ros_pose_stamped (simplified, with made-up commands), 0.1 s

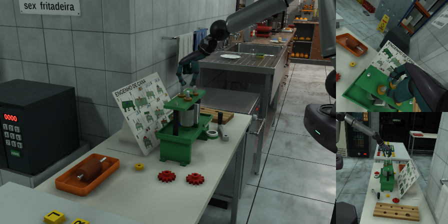R 586 -164 1055, 0 0 -100, 94 -35 0, 18, tips 15 31 124, 24 64 125, 6 64 125, -10 40 66, -22 39 60. Base. Camera 612 1075 1380, 4 -94 -34, -100 -5 1
pose: {position: {x: 0.5864, y: -0.1639, z: 1.0551}, orientation: {x: -0.822, y: -0.569, z: -0.001, w: 0.000}}
gripper: {position: 0.0178}
thumb: {thumb_x: 0.0147, thumb_y: 0.0308, thumb_z: 0.1242}
index: {index_x: 0.0241, index_y: 0.0635, index_z: 0.1255}
middle: {middle_x: 0.0063, middle_y: 0.0637, middle_z: 0.1254}
ring: {ring_x: -0.0096, ring_y: 0.0401, ring_z: 0.0662}
little: {little_x: -0.0215, little_y: 0.0392, little_z: 0.0601}
base: {forward: 0.0000, left: 0.0000, turn_left: 0.000}

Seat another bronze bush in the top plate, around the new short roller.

pose: {position: {x: 0.5853, y: -0.1642, z: 1.0284}, orientation: {x: -0.825, y: -0.565, z: -0.001, w: 0.000}}
gripper: {position: 0.0182}
thumb: {thumb_x: 0.0149, thumb_y: 0.0298, thumb_z: 0.1247}
index: {index_x: 0.0241, index_y: 0.0637, index_z: 0.1256}
middle: {middle_x: 0.0063, middle_y: 0.0639, middle_z: 0.1252}
ring: {ring_x: -0.0096, ring_y: 0.0401, ring_z: 0.0663}
little: {little_x: -0.0214, little_y: 0.0393, little_z: 0.0602}
base: {forward: 0.0001, left: 0.0001, turn_left: 0.000}
